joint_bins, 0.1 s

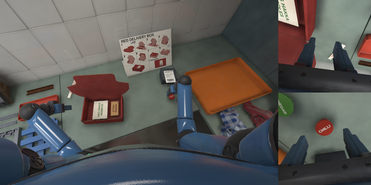R joints 11 7 91 2 -88 -10, 516 -290 77, 18 0 -98, 0 100 0, 77. L joints 44 0 111 24 -98 -35, 426 420 160, 42 -16 -89, 0 98 -17, 40. Torso joints 780. Base. Head -5 61. Camera 96 -5 888, 49 -4 -87, -8 -100 0

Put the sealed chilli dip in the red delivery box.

128 129 119 128 137 128 208 128 128 128 128 128 128 109 128 128 128 128 128 128
